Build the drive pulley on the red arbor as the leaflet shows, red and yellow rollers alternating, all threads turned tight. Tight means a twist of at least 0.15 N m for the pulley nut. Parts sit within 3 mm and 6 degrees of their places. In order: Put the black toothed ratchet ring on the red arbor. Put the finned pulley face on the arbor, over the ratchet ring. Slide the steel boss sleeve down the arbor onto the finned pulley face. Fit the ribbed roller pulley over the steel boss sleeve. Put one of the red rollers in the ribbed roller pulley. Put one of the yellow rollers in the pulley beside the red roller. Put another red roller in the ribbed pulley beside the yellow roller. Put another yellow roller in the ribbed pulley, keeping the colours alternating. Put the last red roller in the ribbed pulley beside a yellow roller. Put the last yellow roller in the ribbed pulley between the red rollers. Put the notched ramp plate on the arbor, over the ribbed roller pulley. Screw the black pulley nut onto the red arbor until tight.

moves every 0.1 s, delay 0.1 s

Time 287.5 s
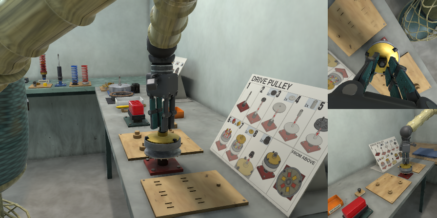C513 R503559464501600500414500551027e510463350

R500500500500485500500
R500499500500496500480
hold
hold
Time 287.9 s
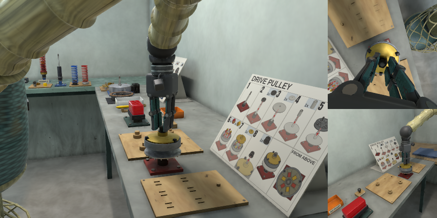C513 R503559464500600500408500539016e510464350

hold
hold
hold
R500500501501512500500
R500500501501526500500e498497500
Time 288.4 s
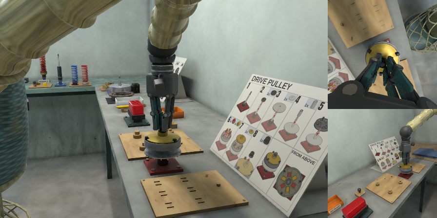C513 R503559464500600500413500550015e509463350

R500500501500539499500
R500500501500548499500e496490504
R500500501500552499500
R500500501501553499500e495487505
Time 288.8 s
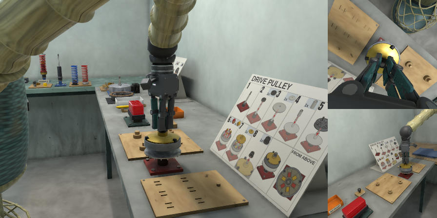C513 R503559464500600500467500594015e508459351

R500500501500553499500
R500500501500554499500e495486506
R500500501500553499500
R500500501500552499500
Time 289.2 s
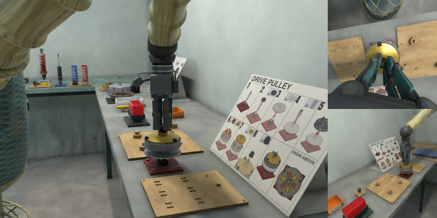C513 R503559464500600500536500593015e505453354

R500500501500553499500e493483508
R500500501501553499500
R500500501501552499500
R500500501500552499500e491480511
